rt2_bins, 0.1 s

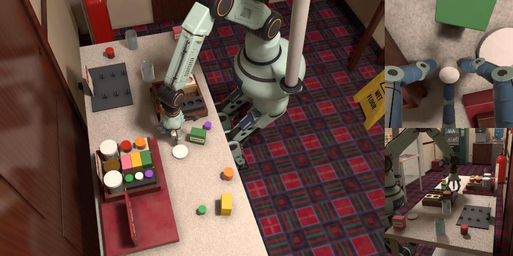R 402 268 30, 0 0 -100, 72 69 0, 40, tips 0 -28 146, 24 14 145, -24 14 145. Base. Camera 502 1058 1260, -12 -54 -83, -97 23 0

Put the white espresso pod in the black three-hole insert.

0 128 128 128 128 128 128 178 128 126 129 130 129 129 126 129 129 128 128 128
